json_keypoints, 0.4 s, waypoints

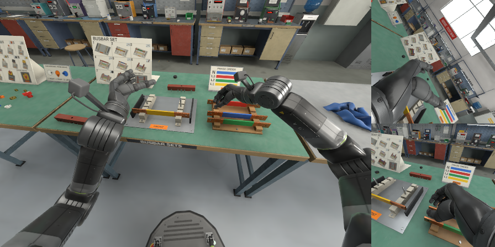R 542 -171 139, 18 54 -83, 98 -16 11, 17, tips 15 31 125, 21 63 125, 4 63 125, -13 63 122, -28 65 109. L 515 118 279, 74 -67 8, -67 -74 6, 96, tips 15 12 123, 21 -106 124, 4 -106 125, -13 -107 122, -28 -104 102. Base. Camera 118 -6 479, 67 -5 -74, -6 -100 0
{"right": {"points": [521.3, -235.1, 238.1, 524.5, -167.9, 137.1, 560.4, -173.6, 141.0], "thumb": [15.4, 31.2, 124.7], "index": [20.8, 62.6, 125.4], "middle": [3.7, 62.8, 124.9], "ring": [-12.6, 63.0, 121.6], "little": [-27.9, 65.5, 108.8]}, "left": {"points": [425.8, 197.8, 269.8, 475.6, 74.8, 282.6, 553.6, 160.5, 276.1], "thumb": [15.0, 12.0, 123.1], "index": [21.1, -105.6, 124.2], "middle": [4.0, -106.2, 125.3], "ring": [-12.6, -106.9, 121.5], "little": [-28.1, -104.4, 102.2]}, "base": [0.0, 0.0, 0.000]}

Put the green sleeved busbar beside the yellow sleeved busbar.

{"right": {"points": [497.5, -339.3, 227.6, 501.4, -277.8, 123.0, 537.1, -284.4, 126.8], "thumb": [15.3, 31.2, 124.7], "middle": [3.7, 62.5, 125.6], "ring": [-12.6, 62.9, 121.6], "little": [-27.9, 64.5, 108.8]}, "left": {"points": [425.6, 196.7, 269.9, 475.5, 73.8, 282.8, 553.4, 159.5, 276.3]}, "base": [0.0, 0.1, 0.000]}
